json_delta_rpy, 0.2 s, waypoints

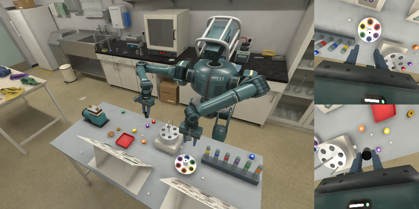R 379 -348 231, 18 -3 -98, -11 -99 1, 27. L 494 13 239, 0 1 -100, -1 -100 -1, 42. Base. Camera 1017 163 943, -66 -42 -63, -49 87 -8

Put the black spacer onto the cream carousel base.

{"right": {"position": {"x": 0.8, "y": 51.2, "z": 19.9}, "rotation": {"roll": 0.4, "pitch": 0.2, "yaw": 6.4}, "grip": 0.00}, "left": {"position": {"x": 7.3, "y": -7.7, "z": -53.5}, "rotation": {"roll": -0.1, "pitch": -0.3, "yaw": 0.0}}, "base": {"forward": -0.2, "left": -0.1, "turn_left": 0.0}}
